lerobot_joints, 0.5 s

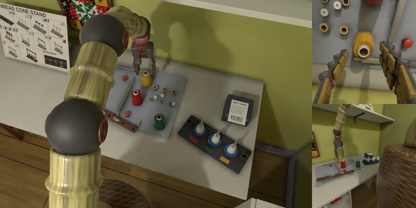R joints 16 52 25 59 1 44 -1, 731 -195 942, 0 1 -100, 27 96 1, 61. Torso joints 412. Base. Camera -16 -197 1931, 49 -2 -87, -13 -99 -4
{"j1.pos": 15.8, "j2.pos": 52.0, "j3.pos": 24.8, "j4.pos": 59.1, "j5.pos": 0.6, "j6.pos": 43.8, "j7.pos": -0.8, "grip.pos": 46, "t1.pos": 412.5, "forward.pos": 0.0, "left.pos": 0.0, "turn_left.pos": 0.0}

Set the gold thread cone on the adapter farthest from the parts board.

{"j1.pos": 15.9, "j2.pos": 55.1, "j3.pos": 25.0, "j4.pos": 57.4, "j5.pos": 0.9, "j6.pos": 42.1, "j7.pos": -1.1, "grip.pos": 46, "t1.pos": 412.5, "forward.pos": 0.0, "left.pos": 0.1, "turn_left.pos": 0.0}
